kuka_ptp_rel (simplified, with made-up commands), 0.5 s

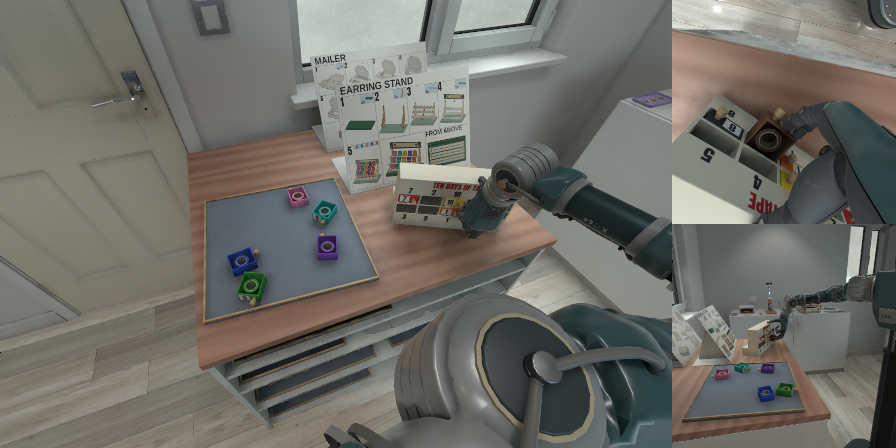R joints 99 137 -105 113 -114 65 38, 169 -658 937, 48 -72 -49, -26 42 -87, 96, tips 15 -10 123, 23 102 125, 6 102 124, -10 40 66, -21 39 60. Torso joints 701. Base. Head -50 48. Camera 98 -62 1422, 43 -51 -74, -77 -64 0

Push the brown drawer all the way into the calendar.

PTP_REL {A1 -0.08, A2 0.13, A3 0.08, A4 0.12, A5 -0.05, A6 -0.05, A7 0.00}
GRIP(77.4)
SET_thumb({thumb_x -0.3, thumb_y 3.2, thumb_z 0.0})
SET_index({index_x 0.0, index_y -2.0, index_z -0.2})
SET_middle({middle_x 0.6, middle_y -2.1, middle_z 0.8})
